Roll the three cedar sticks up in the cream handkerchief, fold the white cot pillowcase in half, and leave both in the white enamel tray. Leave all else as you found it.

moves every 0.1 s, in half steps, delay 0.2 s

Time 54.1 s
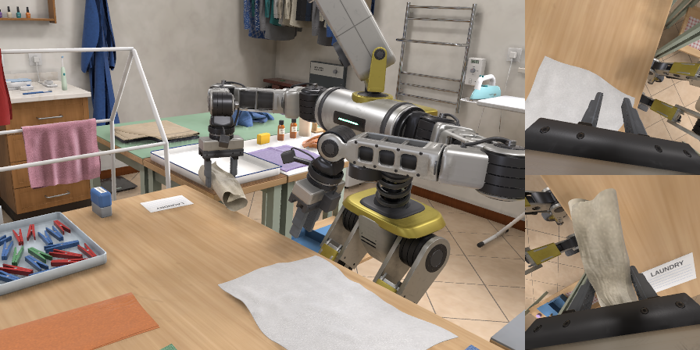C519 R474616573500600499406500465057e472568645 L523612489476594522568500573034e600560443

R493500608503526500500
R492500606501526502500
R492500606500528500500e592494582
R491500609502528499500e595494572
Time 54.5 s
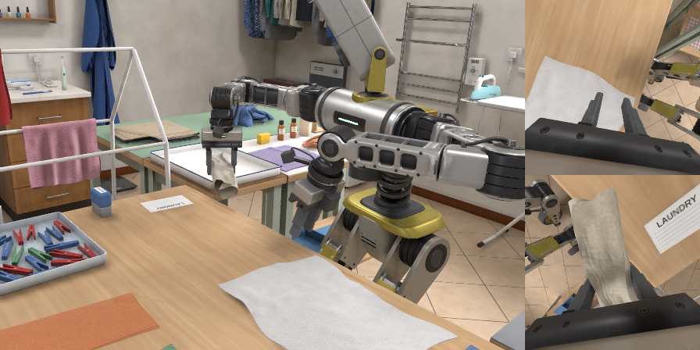C519 R472616599500600500401500488057e488566667 L523612489476594522568500573034e600560443

R491498609502528499500e596494559
R492498606500528500500e598492548
R490500607500528500500e593494537
R491502609502526499500e587496529
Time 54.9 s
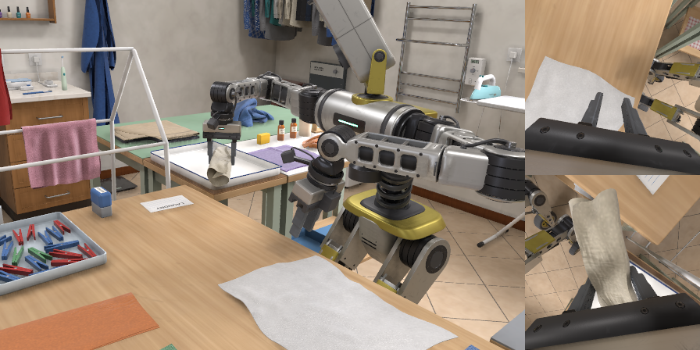C519 R470616620500600499400500507057e510565680 L523611489476594522568500573034e600560443

R489500609503526500500
R485500606501528502500
R478500604500528500500
R472500603502528499500e528502505
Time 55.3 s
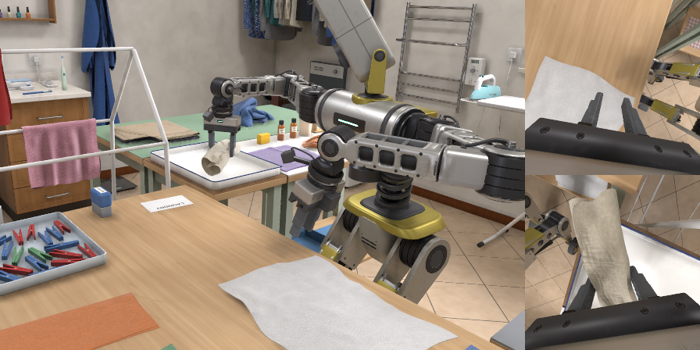C519 R467616647500600499405500530057e527564685 L523612489476594522568500573034e600560443

R463500600503528500500
R456500597501526502500
R447498591500526500500
R439498587500526500500e457506494
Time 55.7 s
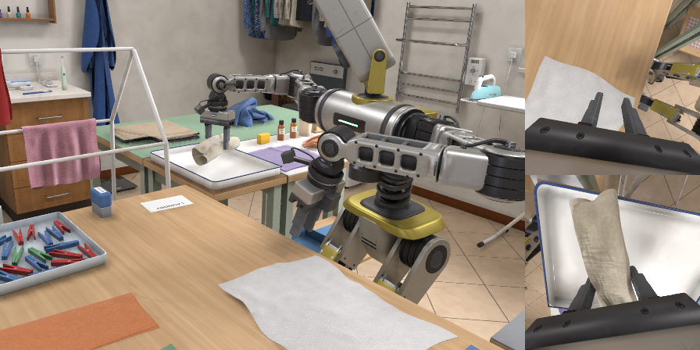C519 R460616666500600500411500547057e529563685 L523612489476594522568500573034e600560443

R433500585503524500500
R429500583503524500500
R426500579501524502500
R428502575501524502500
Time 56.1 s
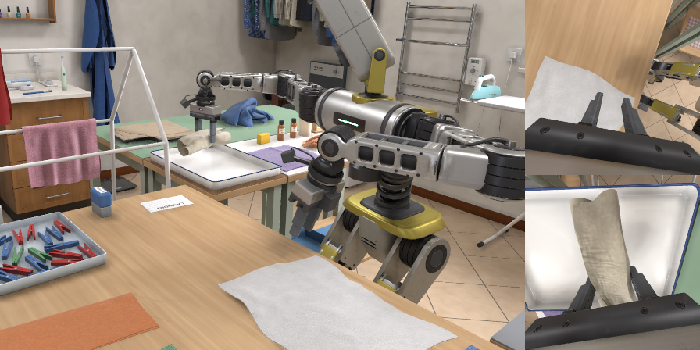C519 R446616686501600499422501563057e518564683 L523612489476594522568500573034e600560443

R444510557503518500500
R462520537503512500500
R476518522501508502500
R485510510
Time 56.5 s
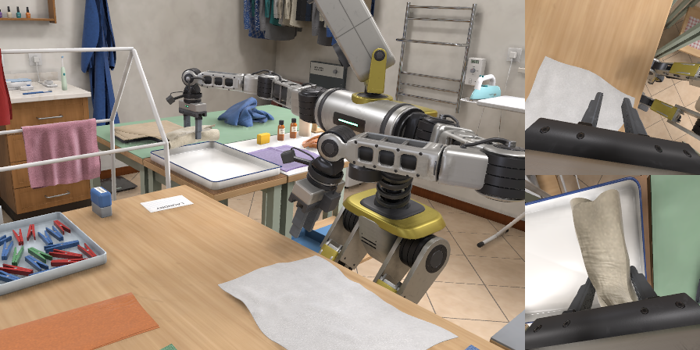C519 R434619699500600500433500574057e503565677 L523612489476594522568500573034e600560443

R492504503
hold
hold
hold
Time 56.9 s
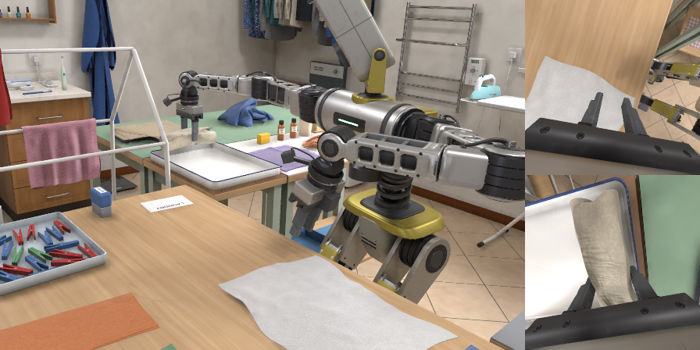C519 R432620700500600500433500574057e500565675 L523612489476594522568500573034e600560443

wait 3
R497500500
hold
R500500500
hold
hold
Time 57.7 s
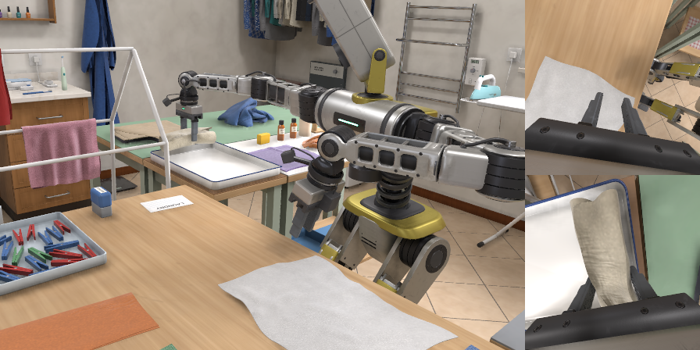C519 R432620700500600500433500574057e500565675 L523612489476594522568500573034e600560443

hold
R504530499500502500500
R509558499500504500500
R506568498
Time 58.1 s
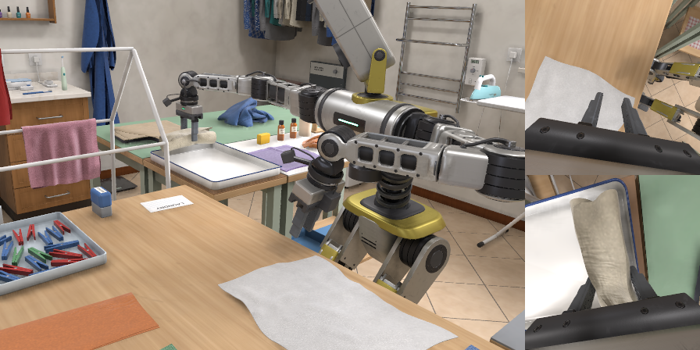C519 R433622700500600500433500575057e500565676 L523612489476594522568500573034e600560443

R502560499
R500538500
R500516500
R500504500
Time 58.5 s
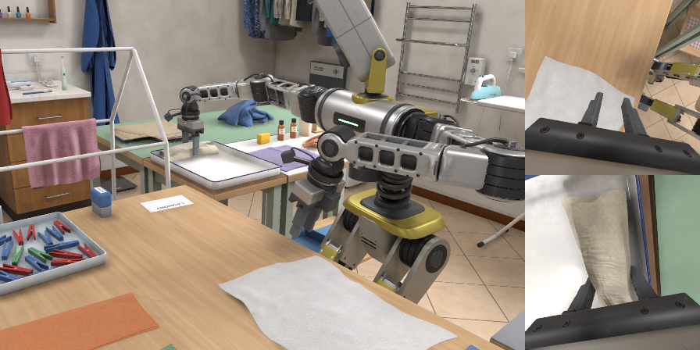C519 R433635700500600500434500576057e500566675 L523612489476594522568500573034e600560443

R500502500500500500510
R500500500500500500508
R500494500503500500500
R500488500510500507500
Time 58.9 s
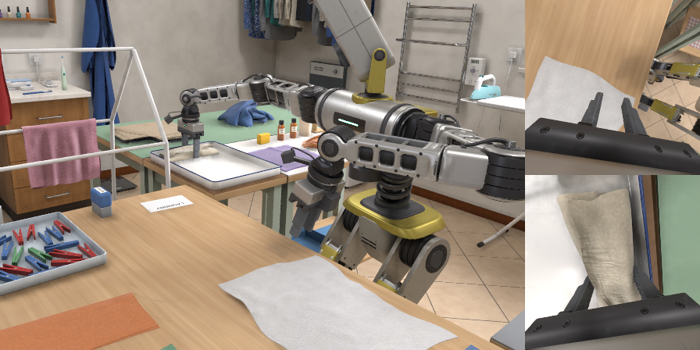C519 R433636700500600500434500575066e500566675 L523612489476594522568500573034e600560443

R500484500520500518500e551492530
R500484503526500523500
R498486504526500523510
R496486505526500523500
